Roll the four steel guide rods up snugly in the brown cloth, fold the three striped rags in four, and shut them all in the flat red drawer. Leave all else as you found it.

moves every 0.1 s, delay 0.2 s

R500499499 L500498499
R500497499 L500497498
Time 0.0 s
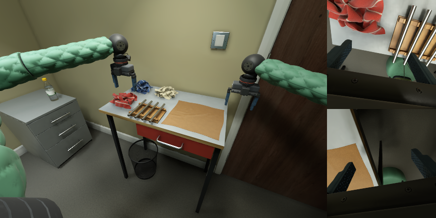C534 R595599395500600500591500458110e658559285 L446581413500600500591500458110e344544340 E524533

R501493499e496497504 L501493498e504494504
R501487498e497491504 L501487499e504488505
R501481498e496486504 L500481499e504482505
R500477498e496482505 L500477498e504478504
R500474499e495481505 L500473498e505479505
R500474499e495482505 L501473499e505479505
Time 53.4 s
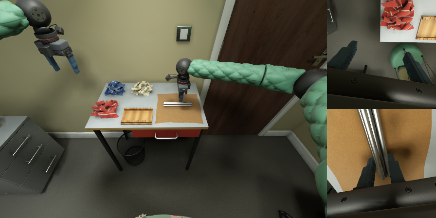C547 R525645403500600499499501600025e632572338 L392586383500600499597500475091e315536283 E500546

R507497504 L543519512500515500493
R506497505 L543518513500515500500
R506498505500500500503 L543519513500515500494
R506497505 L542518513501514499500
R506496504 L542519512501515499493e528502538
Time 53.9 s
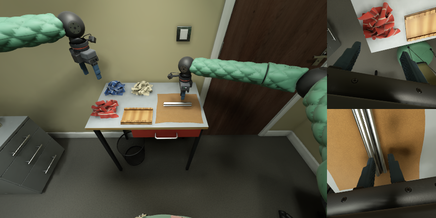C547 R528644406500600500499500600027e633571337 L415597390499600500586500449072e325536301 E500546

R506496504 L542519512500515500500
R506496504 L542518512500514500494
R506496505500501500500 L542519512501514500500
R506497505 L542518512501515500494
R506497504 L542518512500515500500e534509535
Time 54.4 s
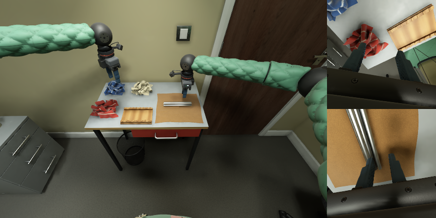C547 R530642409500600500500500600028e634570337 L437607398500600500569500427059e339537319 E500546

R506497504 L543519513500515500493e537508535
R506497504 L543519513501515500500e537510533
R507497504 L543519513501515500494e539512532
R506497504 L541518513500514499500e539514530
R506498505 L542520513500514500500e542516530
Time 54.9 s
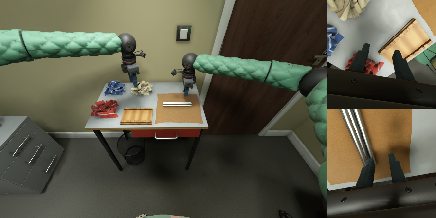C547 R533642411500600500500500600028e634569336 L459619405499600500546500411040e356541334 E500546

R505500507 L539522514501513500500e542518528
R505504509 L537524515501512500495e541519525
R505505510 L536525516501512499500e541520523
R505506510 L536527516500512499500
R504505510 L536526517500511500500
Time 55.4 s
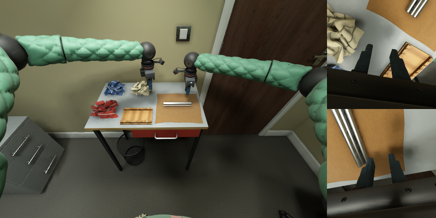C547 R536643416500600500500500600028e634570336 L480631413500600500523500403035e376547347 E500546

R504505510e490502506 L536525516501511500495
R504505510501500500500e489505506 L537526516501512500500
R504505509e490508505 L533525515501511500500
R502509505e490510505 L520520509
R500512501e490511505 L506516503501502499500
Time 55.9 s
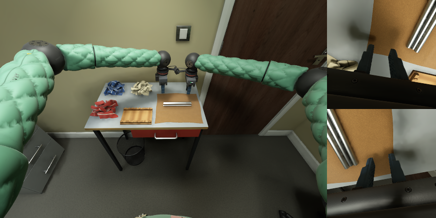C547 R539648422500600500500500600028e632572337 L500647422499600499502499400030e397557356 E500546

R498512499e491511504 L498512500
R498511499e491510504 L498512498
R500507499 L500507498
L500501499
hold
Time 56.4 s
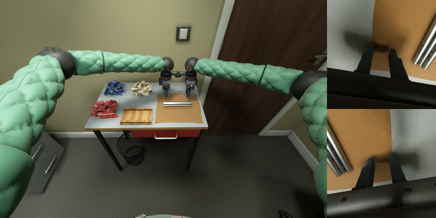C547 R539654422500600500500500600028e631574337 L501654423500600500500500400030e399562356 E500546

hold
hold
hold
R498498499 L499498499
R497498499 L498497499
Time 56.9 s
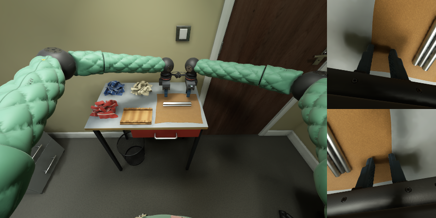C547 R539654422500600500500500600028e631574337 L501654423500600500500500400030e399562356 E500546

hold
R498498499
L499498498
hold
R499500499 L499500499
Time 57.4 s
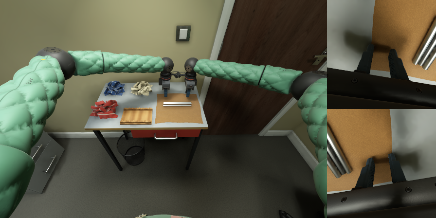C547 R538654422500600500500500600028e630574337 L501654423500600500500500400030e398562356 E500546

R499504499 L500505499
R499508499 L500509499
R499507499 L499508499
R499504499 L499504499
L499503499
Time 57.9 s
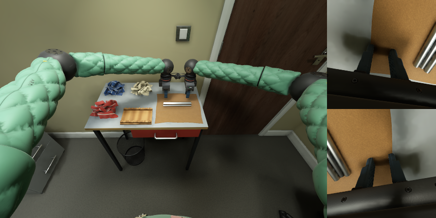C547 R538656423500600501500499600028e630576337 L501656423500600500500500400030e399563356 E500546

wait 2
R499502499
L499502499
R499502499500500500496 L499502499500500500493
R499502498 L499502498
R499502497500500500490 L498501497500500500495
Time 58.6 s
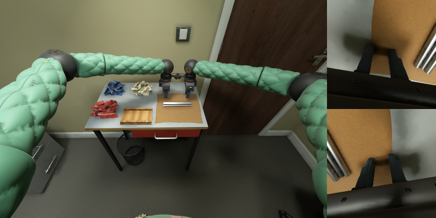C547 R538656423500600500500500600028e630576338 L501656424500600500500500400024e399564357 E500546

R500501496 L498501496
R500501496500500500495 L499502496500500500495
R499501495 L499502495
R499501495500500500496 L499501495500500500496
hold
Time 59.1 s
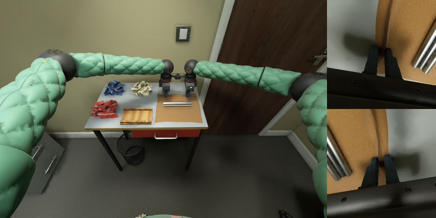C547 R538656422500600501500499600014e630576337 L501656422500600501500501400014e399563356 E500546

R500502496500500500497 L499502496499500500497
R500502496 L499502496
R500502496 L498502496500500500495
R500501496 L498502495
R500502496
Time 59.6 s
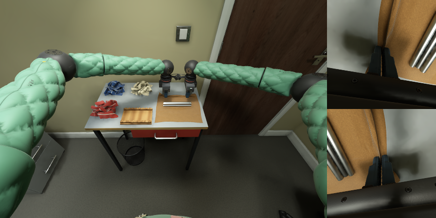C547 R538656421499600501500499600005e631576337 L501656421500600500500500400002e398564356 E500546

R500502497499501500495
hold
hold
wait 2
R500495497500500499500 L498495495
R501488495 L498487493
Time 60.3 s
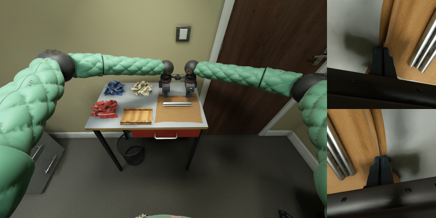C547 R538656420499600500500500600002e631576337 L501656421500600501500501400002e398563356 E500546

R501479491505500499500 L498479490505500500500
R500475487511500499500 L498475488510500501500
R499477485513500500500 L498477485512500501500
R500482485512500500500 L499483484512500500500
R500488485510500500500 L499488485511500500500e494492498
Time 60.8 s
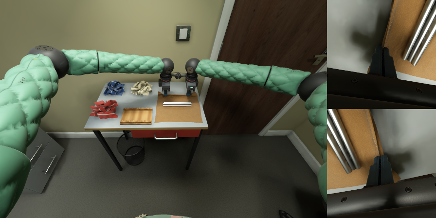C547 R538648415500599511500489599002e638572332 L501648416500600510500510400002e392556354 E500546

R499490486510500500500 L498491485510500500500e494493498
R500493484511500499500 L499493484510500500500e495494498
R499495482512500499500e511501491 L499495483511500500500
R500497481512500500500 L498497482512500500500
R500496482511500500500 L499496482512500500500
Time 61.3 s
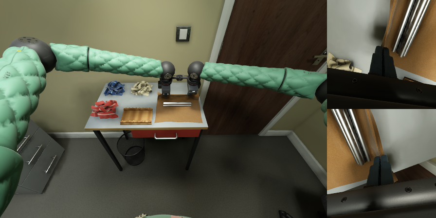C547 R538642408500595530500470595002e646570326 L501642408500595530500530405002e386550352 E500546

R500502483511500500500 L499502482512500501500
R500505485512500499500 L499504484512500501500
R500507485512500499500 L499506485511500500500
R500507485512500500500 L498507485511500500500
R499508488511500500500 L498508488511500500500
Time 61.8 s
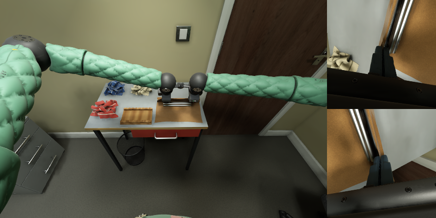C547 R538644400500587550500450587002e652574321 L501644400500587550499550413002e384552352 E500546

R499508491509500500500 L499509490509500500500
R500510492508500500500 L498510492508500500500
R500510493508500500500 L498510493508500500500
R500510494508501499500e498511499 L499510494508500500500
R500509496507501499500 L499509495507500501500
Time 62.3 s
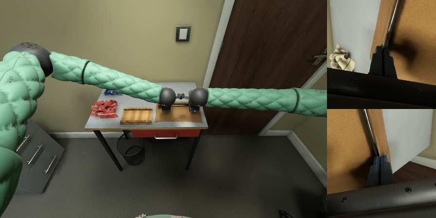C547 R538649394500577564500436577002e654581316 L501649395501577564499564423002e384558352 E500546

R500505497505500500500 L498505498505500501500
R500501498
L499499499
R500499500 L499499499500499500500
hold
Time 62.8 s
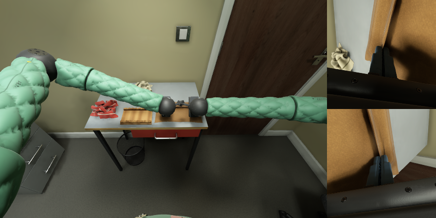C547 R538653393500571571500429571002e654583315 L500653393500571570499570429002e385561352 E500546

hold
hold
R499498499500501499510 L500498499500500500510
R498498499500501499514 L500498499500500500514
R498498500 L501498499500499500500
R498498499499501500500 L502497499500499500512
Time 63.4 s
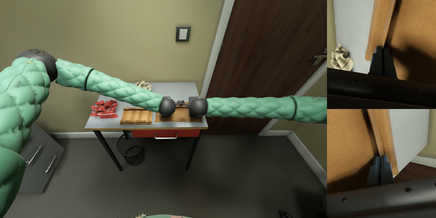C547 R538653393500571571500429571015e654584316 L501653393500571571499571429002e386561352 E500546

R498495495498500500500 L501495495499500500500
R498491491497500500504 L499492491497500500500e499496500
R499489490497500500500 L499490489496500499500e500493500
R499489490496500500509 L500489490496500499510
R499491496492500499500 L499490496493500500500
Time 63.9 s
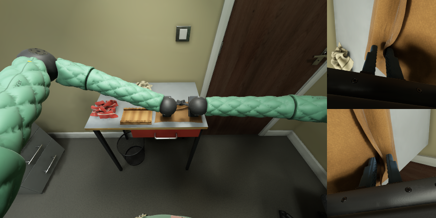C547 R538650391501573568500432573020e654582316 L501650391500573568500569427018e386559352 E500546

R499492502489500499508 L499492502489500500509
R499492505487500500500 L499492505486500500500
R499492504486500500508 L499492504486500500508
R499490504486500500500e492487511 L499491504487500500500
R499491503487500500505e491489511 L499492503487500500505
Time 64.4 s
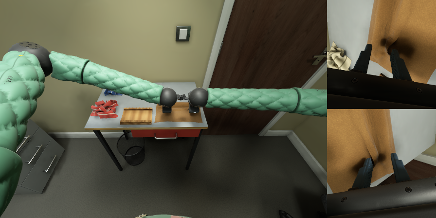C547 R538647391501584554500445584045e653576319 L501646391500584554500554416045e384554352 E500546

R499493505486501500500e490491512 L499493505486500500500
R499497506486501500505e488494513 L500496506485500499505
R499497507486500500500 L499498507485500499500
R499497507485500500505 L499498508486500500505
R499497507485500500500 L499496507486500500500
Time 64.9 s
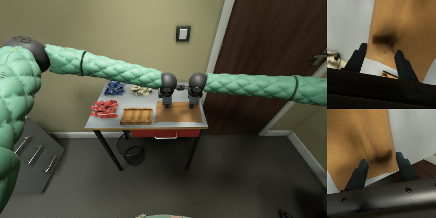C547 R538644394501595532501468595055e649570324 L501644394500595531500531405055e384552352 E500546

R499497507485500500505e489502510 L499496506485500500505e510505504
R500496506485500500500e483502514 L500496506485500499500
R499496506487500500500e482500515 L500497506487500500500
R499497504492500500500 L499499503492500500500
hold
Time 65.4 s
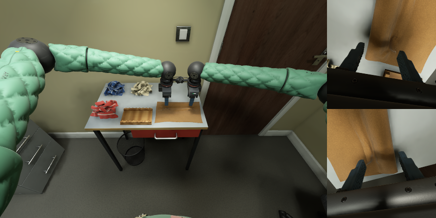C547 R538643398500600504501496600065e643570329 L501643398500600504500504400065e387554353 E500546

R499498498
hold
R498501499 L499500499
R495513501 L500513501
R493525502501500500500 L502525503500501500500
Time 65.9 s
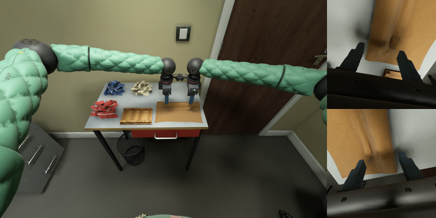C547 R538643399500600500501500600065e642569330 L502643399500600500500500400065e388554353 E500546

R495523501 L502524502e512516504
R498515500 L500515500
R499509499 L500509498501500500500
R499509497 L499509498
R499505498 L499505499
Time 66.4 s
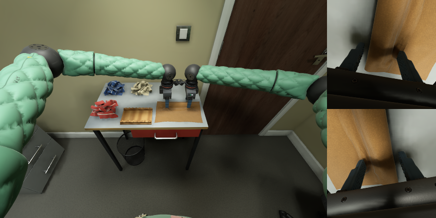C547 R536653399500600500501500600065e640575330 L502653399500600500499500400065e390559353 E500546

hold
hold
R499499499500500500493 L500499499500500500492
hold
R499498500
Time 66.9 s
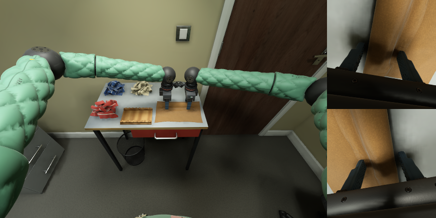C547 R536655399500600500501500600065e640576331 L502655400500600500499500400065e391560354 E500546

hold
hold
R499498499500500500492 L499498500500500500493
hold
hold
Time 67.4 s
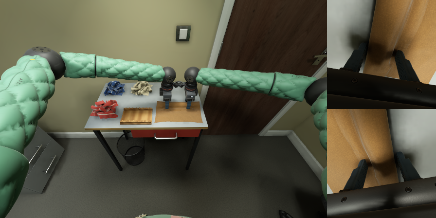C547 R536655400500600500501500600050e639576331 L502655400500600500499500400050e391560354 E500546

R500499500500500500490 L499499499500500500490
R499499500500500500490 L499499499500500500490
L499499500
hold
hold
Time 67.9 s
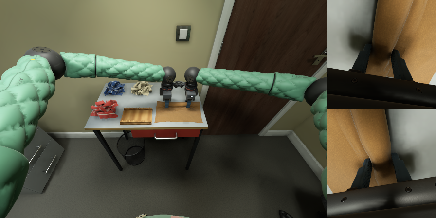C547 R536655400500600500501500600040e639576331 L502655400500600500499500400040e391560354 E500546

R500498499500500499490 L499498499501500500490
R500498499500500499490
R499498499500500500490
hold
hold
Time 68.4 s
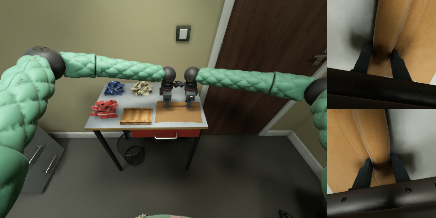C547 R536655400501600500501500600037e639576331 L502655400500600501499501400037e391560354 E500546

R499499499500500500490 L499500499500500500490
R499499499500500500490
R499500499500500500490
hold
R499501499500500500490 L499502499500500500490
